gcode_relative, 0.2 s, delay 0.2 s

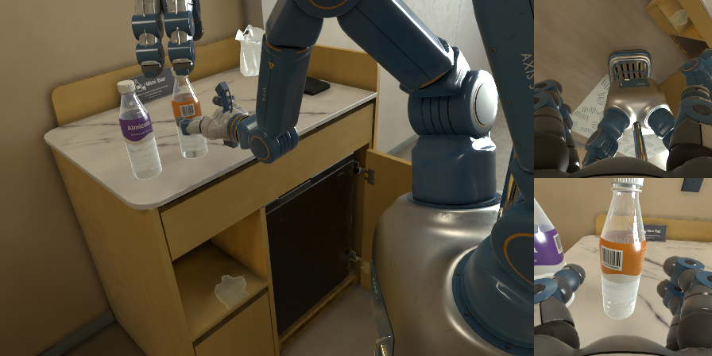R 520 -332 903, 71 -70 -1, -70 -71 1, 78, tips 0 -51 116, 15 49 117, -15 50 118. L 445 56 1149, 0 0 -100, -1 -100 0, 115, tips 0 72 116, 15 -71 117, -15 -71 117. Camera 331 531 1247, 6 -86 -51, -100 -3 -8

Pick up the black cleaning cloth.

T1 G91 G1 X-28.3 Y-32.5 Z9.9 A3.2 B5.5 C-0.6 S74.4
T1 M100 (thumb) 0.0 -4.4 0.0
T1 M100 (index) 0.0 1.8 0.0
